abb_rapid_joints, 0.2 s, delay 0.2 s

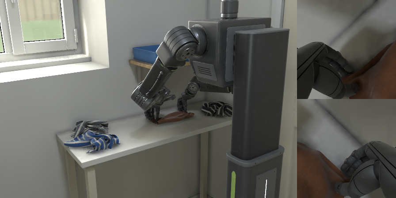R joints 25 24 -38 79 13 -55 35, 574 -187 816, 0 0 -100, 100 0 0, 22, tips 13 22 105, 18 56 105, 3 56 106, -11 58 103, -24 59 91. L joints 38 12 -64 72 7 -61 62, 562 16 816, 1 -2 -100, -100 0 -1, 22, tips 13 -22 104, 17 -56 105, 4 -57 105, -10 -57 102, -23 -59 92. Torso joints 823. Base. Camera -828 902 1420, 82 -50 -29, -53 -85 -3
T_ROB_R: MoveAbsJ [25.1,24.4,-37.9,79.3,13.5,-55.5,35.0], vmax, fine, tool0;
T_ROB_R: g_MoveTo 21.9;
T_ROB_R: Set_thumb [12.9,21.9,104.5];
T_ROB_R: Set_index [17.7,56.5,105.0];
T_ROB_R: Set_middle [3.2,56.4,105.6];
T_ROB_R: Set_ring [-10.6,57.5,102.5];
T_ROB_R: Set_little [-23.6,59.4,91.4];
T_ROB_L: MoveAbsJ [38.2,11.5,-64.5,72.0,6.7,-61.3,62.5], vmax, fine, tool0;
T_ROB_L: g_MoveTo 22.1;
T_ROB_L: Set_thumb [12.6,-22.0,104.5];
T_ROB_L: Set_index [17.3,-56.5,105.0];
T_ROB_L: Set_middle [3.5,-56.8,105.3];
T_ROB_L: Set_ring [-10.4,-57.1,102.0];
T_ROB_L: Set_little [-23.3,-59.0,92.1];
Set_torso [823.1];
Set_base [0.0,0.0,0.0];

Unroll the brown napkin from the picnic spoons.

T_ROB_R: MoveAbsJ [24.3,24.8,-37.6,79.9,13.6,-54.7,35.2], vmax, fine, tool0;
T_ROB_R: g_MoveTo 22.3;
T_ROB_R: Set_thumb [12.2,21.3,104.7];
T_ROB_R: Set_index [17.7,57.0,104.9];
T_ROB_R: Set_ring [-10.7,58.1,102.6];
T_ROB_R: Set_little [-23.5,59.9,91.4];
T_ROB_L: MoveAbsJ [38.3,11.2,-64.5,71.5,7.2,-61.7,62.0], vmax, fine, tool0;
T_ROB_L: g_MoveTo 21.5;
T_ROB_L: Set_thumb [12.8,-22.4,104.6];
T_ROB_L: Set_index [17.4,-56.8,105.0];
T_ROB_L: Set_middle [3.5,-57.5,105.3];
T_ROB_L: Set_ring [-10.4,-56.9,102.0];
T_ROB_L: Set_little [-23.1,-59.7,92.0];
Set_base [0.0,0.1,0.0];
